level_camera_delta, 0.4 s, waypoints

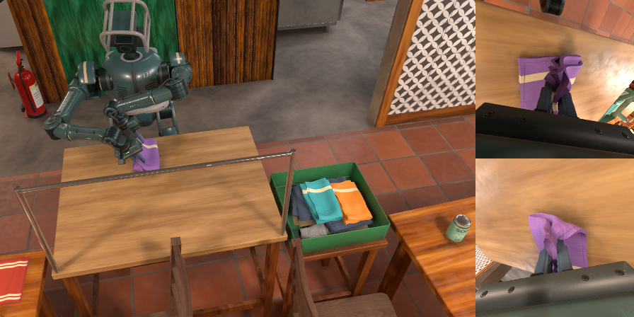R -410 1384 1420, 40 89 21, -88 44 -20, 9. L -434 1383 1548, 47 88 -3, 87 -46 18, 12. Base. Camera 2242, 1 69 72, 100 -1 0

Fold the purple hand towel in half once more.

R491522498500500500497 L490523498500500500495 B500500500
